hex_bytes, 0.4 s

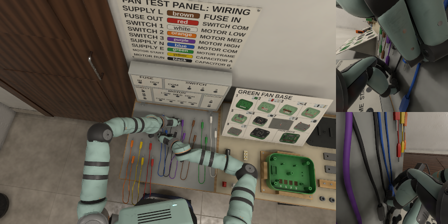R -13 1144 312, 10 73 68, -99 0 15, 5, tips 14 27 90, 15 52 92, 5 36 62. L 24 1145 392, 8 82 57, -99 0 14, 4, tips 14 -27 91, 15 -52 91, 6 -36 62. Base. Camera 1146, 0 93 36, 100 0 0

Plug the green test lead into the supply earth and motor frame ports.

800800800800800800FFF8028457DE81D7AC7D5800800800800800800800800800FFF8077A67C58158667B18008027EC800800800
